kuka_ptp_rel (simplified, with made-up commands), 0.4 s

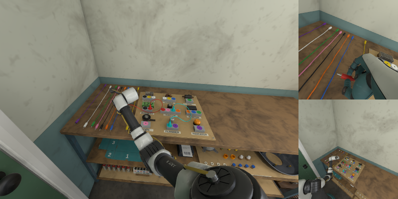R joints 41 11 79 -5 -75 48, 660 -346 42, 27 20 -94, 70 -71 5, 1, tips 18 34 106, 19 57 108, 6 44 65, -9 40 58, -21 39 53. Torso joints 309. Base. Head -41 34. Camera 92 -61 561, 59 -54 -60, -65 -76 4

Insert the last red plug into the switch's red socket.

PTP_REL {A1 -0.89, A2 7.09, A3 8.71, A4 0.84, A5 -5.25, A6 -14.27}
GRIP(0.0)
SET_middle({middle_x 0.0, middle_y 1.0, middle_z -0.9})
SET_ring({ring_x -0.4, ring_y 0.8, ring_z -1.1})
